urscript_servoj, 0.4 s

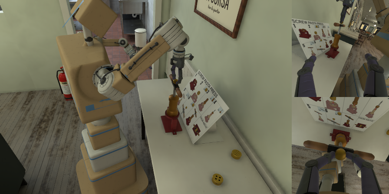R joints 134 14 -121 91 -71 41 -98, 414 -183 338, 0 0 -100, -17 -99 0, 23, tips 0 -20 145, 0 20 146. L joints 47 57 -51 91 -51 49 146, 386 180 256, -2 -98 -18, -94 -4 33, 126, tips 0 75 146, 0 -74 147. Torso joints 498. Base. Camera -142 -889 886, 37 71 -60, 89 -46 0
servoj([2.3466, 0.2530, -2.1163, 1.5872, -1.2334, 0.7136, -1.7116]) # right
rq_move(209) # right
set_thumb([0.000, -0.020, 0.145]) # right
set_index([0.000, 0.020, 0.146]) # right
servoj([0.8232, 0.9885, -0.8871, 1.5825, -0.8888, 0.8546, 2.5498]) # left
rq_move(0) # left
set_thumb([0.000, 0.075, 0.146]) # left
set_index([0.000, -0.074, 0.147]) # left
set_torso([0.498])
set_base([0.000, 0.000, 0.0000])

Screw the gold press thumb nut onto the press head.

servoj([2.3166, 0.2610, -2.0829, 1.5773, -1.2717, 0.6929, -0.8659]) # right
rq_move(239) # right
set_thumb([0.000, 0.002, 0.136]) # right
set_index([0.000, -0.012, 0.130]) # right
servoj([0.8229, 0.9873, -0.8897, 1.5795, -0.8889, 0.8556, 2.5464]) # left
set_torso([0.499])
set_base([0.000, 0.000, 0.0001])
